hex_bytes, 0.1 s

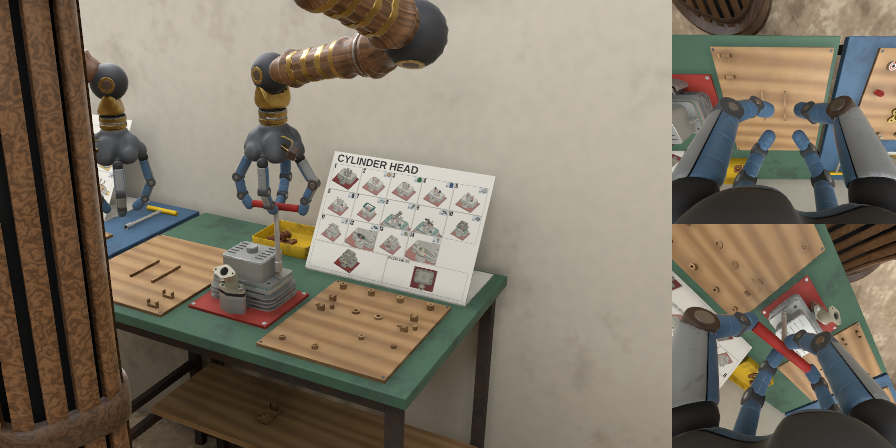R -129 576 1589, 1 100 0, -93 0 35, 103, tips 0 -61 178, 15 0 178, 0 62 178, -13 0 178. L -494 618 1709, 0 100 0, -96 0 -28, 46, tips 0 33 179, 33 0 179, 0 -33 179, -33 0 179. Base. Camera 807, 0 36 93, 100 0 0

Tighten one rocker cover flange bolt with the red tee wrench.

8068007FF7FF8045B38C7800800800800800800800800800800800800800800800800800800C35800800800800800800800800800800800800800800800
